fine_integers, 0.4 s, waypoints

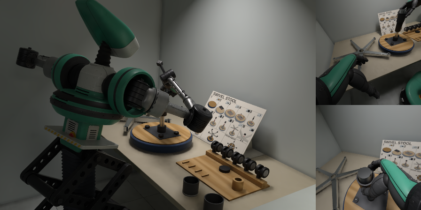R 569 51 291, 11 67 -74, 99 -16 0, 53, tips 14 13 124, 24 81 125, 7 81 125, -10 43 56, -22 42 51. L 371 524 229, -15 -46 -88, -96 29 0, 96, tips 15 12 123, 21 -106 124, 4 -106 125, -12 -107 122, -28 -104 102. Base. Camera -778 -1106 761, 71 64 -29, 68 -73 5
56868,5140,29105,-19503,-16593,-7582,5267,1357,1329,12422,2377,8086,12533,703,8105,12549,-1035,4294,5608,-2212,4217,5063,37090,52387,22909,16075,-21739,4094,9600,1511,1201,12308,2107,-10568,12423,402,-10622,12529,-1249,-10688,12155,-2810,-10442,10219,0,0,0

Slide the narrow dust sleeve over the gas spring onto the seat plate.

56971,5013,15600,-19578,-16529,-7602,3767,1652,3629,12021,2294,6795,12351,603,7105,12349,-1069,4241,5591,-2174,4217,5052,37100,52385,22907,16076,-21740,4092,9600,1511,1200,12309,2107,-10568,12423,402,-10622,12529,-1249,-10688,12155,-2810,-10442,10219,0,1,0
